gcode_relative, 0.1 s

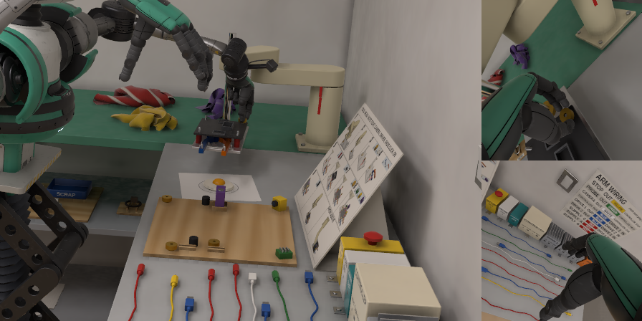R 393 -472 456, 0 0 -100, 100 0 0, 96, tips 15 -12 123, 21 106 124, 4 106 125, -13 107 122, -28 104 102. L 471 555 139, 0 0 -100, -17 -98 0, 20, tips 17 -29 124, 23 -63 125, 6 -65 125, -10 -41 59, -22 -41 53. Base. Camera 566 -1638 713, -4 95 -31, 99 7 8

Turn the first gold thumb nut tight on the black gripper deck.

T2 G91 G1 X0.0 Y0.0 Z0.0 A0.0 B0.0 C8.6 S28.4
T2 M100 (thumb) -0.2 2.6 0.1
T2 M100 (index) 0.0 -1.7 0.5
T2 M100 (middle) 0.0 -1.7 0.1
T2 M100 (ring) 0.1 0.5 2.5
T2 M100 (little) -0.2 0.5 1.4
